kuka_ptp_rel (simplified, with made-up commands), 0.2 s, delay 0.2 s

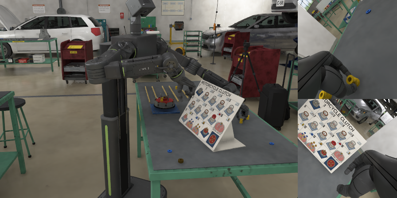R joints 51 80 -47 115 99 -62 -20, 455 -296 1138, 0 0 -100, 64 77 0, 15, tips 13 20 104, 13 58 105, 5 36 62, -8 34 55, -18 33 50. L joints 55 30 -74 51 56 -34 18, 664 243 872, 0 0 -100, -99 16 0, 8, tips 13 -24 104, 13 -53 105, 6 -36 63, -8 -33 55, -18 -33 50. Torso joints 852. Base. Camera 778 -1385 1504, -40 86 -31, 91 42 0

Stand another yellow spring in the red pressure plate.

R: GRIP(14.7)
L: PTP_REL {A1 1.25, A2 2.28, A3 0.46, A4 4.75, A5 -1.06, A6 -3.18, A7 2.18}
L: GRIP(0.0)
L: SET_thumb({thumb_x 0.6, thumb_y -3.6, thumb_z -1.2})
L: SET_index({index_x 1.4, index_y 3.9, index_z -1.6})
L: SET_middle({middle_x 0.0, middle_y 0.0, middle_z -1.6})
L: SET_ring({ring_x 0.0, ring_y 0.0, ring_z -1.1})
L: SET_little({little_x -0.1, little_y 0.0, little_z -1.0})
